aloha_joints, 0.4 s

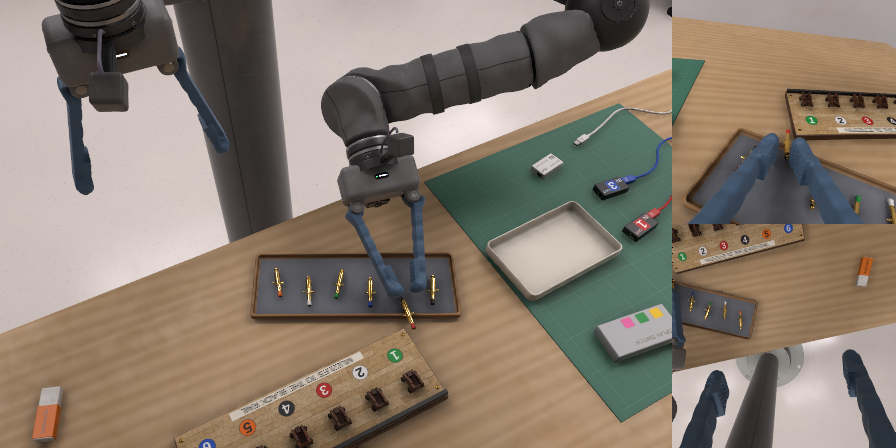R joints 94 38 -80 123 -123 123 -145, 400 -115 249, 0 0 -100, 16 -99 0, 124. L joints 58 41 -111 129 19 -111 -37, 483 147 34, 89 1 -46, 2 -100 0, 13. Camera 880 -40 697, -61 15 -78, 25 97 -1
[1.015, 0.720, -1.933, 2.246, 0.324, -1.945, -0.648, 0.10, 1.634, 0.655, -1.388, 2.145, -2.149, 2.144, -2.539, 1.00]

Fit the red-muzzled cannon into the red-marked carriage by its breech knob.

[0.946, 0.681, -1.971, 2.171, 0.155, -1.998, -0.574, 0.10, 1.634, 0.655, -1.388, 2.145, -2.149, 2.144, -2.539, 1.00]
